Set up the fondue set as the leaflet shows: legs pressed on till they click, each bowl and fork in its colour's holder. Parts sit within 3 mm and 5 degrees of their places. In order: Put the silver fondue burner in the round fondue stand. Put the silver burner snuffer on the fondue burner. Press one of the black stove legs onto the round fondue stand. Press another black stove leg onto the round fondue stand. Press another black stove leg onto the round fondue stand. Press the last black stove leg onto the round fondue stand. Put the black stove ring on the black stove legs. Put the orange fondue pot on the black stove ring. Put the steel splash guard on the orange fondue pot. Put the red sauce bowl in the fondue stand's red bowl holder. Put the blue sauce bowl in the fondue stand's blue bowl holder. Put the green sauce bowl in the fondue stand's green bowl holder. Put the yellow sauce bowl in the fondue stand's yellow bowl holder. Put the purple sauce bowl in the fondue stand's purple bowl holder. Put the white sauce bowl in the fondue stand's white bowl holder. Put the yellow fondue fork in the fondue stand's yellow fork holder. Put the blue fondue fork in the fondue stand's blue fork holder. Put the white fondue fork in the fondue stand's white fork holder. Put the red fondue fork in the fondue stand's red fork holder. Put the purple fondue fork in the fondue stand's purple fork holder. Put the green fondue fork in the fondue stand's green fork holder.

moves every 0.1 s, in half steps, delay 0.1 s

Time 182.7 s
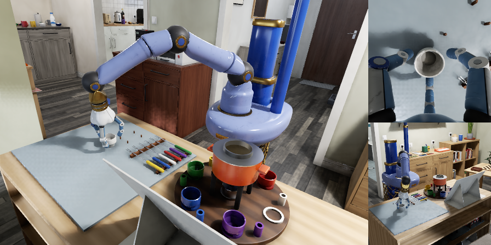C526 R429621458505597522590505456069t500458647i537522647m463521647e495525471

Rt500502500i498499500m502499500
Rt500505499i494497499m506497499
Rt500501500i499500500m501499500
Rt500505500i496498500m504498500
R500500500i496498500
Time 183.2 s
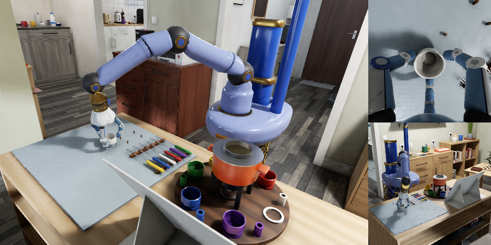C526 R429621458505597522589505456058t500462646i532519646m468518646e495526471

Rt500504500m503498500
Rt500505499i492495498m508495498
Rt500514495i482489493m518489493
R500498500t500519493i476486489m524486489
R500492500t500517494i480488491m521488491
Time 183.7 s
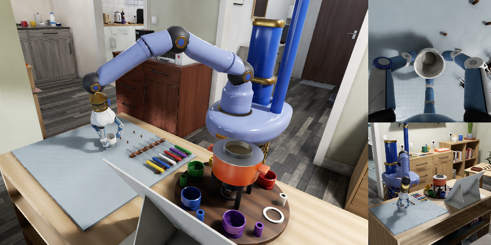C526 R429621458505597522589505456053t500465646i529517646m470517646e495526471

R500484500t500514495i482489493m519490492
R500476500t500514496i483490494m518490493
R500470500t500513496i484490494
R500466500m518491494
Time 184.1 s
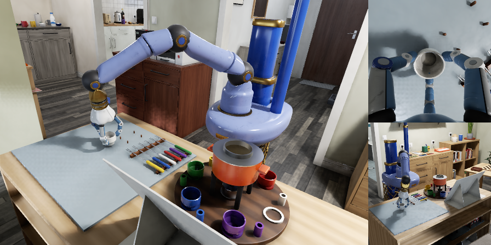C526 R429618458505597522589506456052t500466646i529517646m470517646e495524471

R500472500i485490494
R500484500
hold
hold
